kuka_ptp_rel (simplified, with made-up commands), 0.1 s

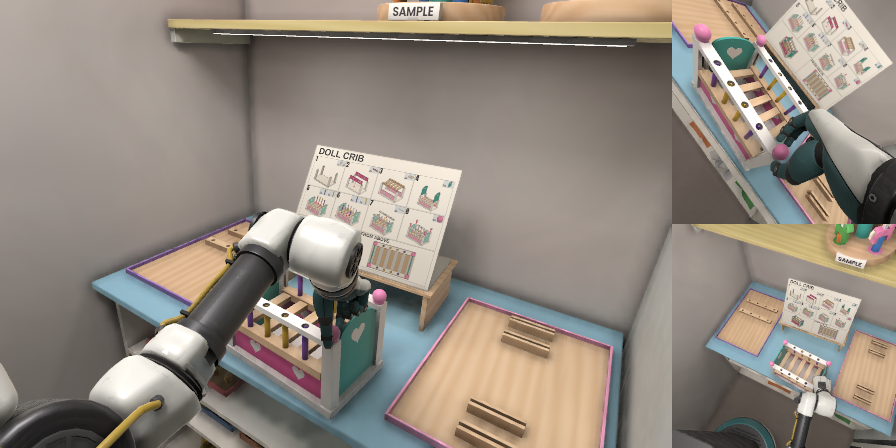R joints 14 34 94 42 -71 -13, 505 -394 177, 0 -1 -100, 97 26 -1, 30, tips 15 24 125, 24 69 125, 6 69 125, -10 41 66, -22 40 58. Torso joints 440. Base. Camera 14 -633 601, 83 40 -40, 45 -89 3

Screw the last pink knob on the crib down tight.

PTP_REL {A1 3.81, A2 0.01, A3 -5.09, A4 5.39, A5 -4.73, A6 -12.18}
GRIP(30.0)
SET_little({little_x 0.2, little_y 0.1, little_z 1.1})
